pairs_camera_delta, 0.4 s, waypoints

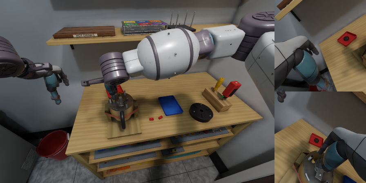R -127 14 564, -2 71 70, -26 -68 68, 9, tips 21 38 153, 24 79 155, 9 55 90. L -357 -3 505, 0 74 67, 18 66 -73, 72, tips 22 5 153, 21 -120 154, 8 -54 93. Base. Head -10 42. Camera 616, 0 -74 -67

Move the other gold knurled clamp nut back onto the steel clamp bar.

R: position x=-3 y=+6 z=+0 rotation rx=+0.4 ry=+4.0 rz=+3.0 grip=-1 thumb thumb_x=+0 thumb_y=-1 thumb_z=+1 index index_x=+0 index_y=-1 index_z=+0 middle middle_x=+0 middle_y=-1 middle_z=+2 | L: position x=+0 y=+0 z=+0 rotation rx=-0.2 ry=-0.2 rz=+0.1 grip=-1 thumb thumb_x=+0 thumb_y=+0 thumb_z=+0 middle middle_x=+0 middle_y=+0 middle_z=+0 | base forward=+0 left=+0 turn_left=+0.0 | head pan=-0.2 tilt=+0.0
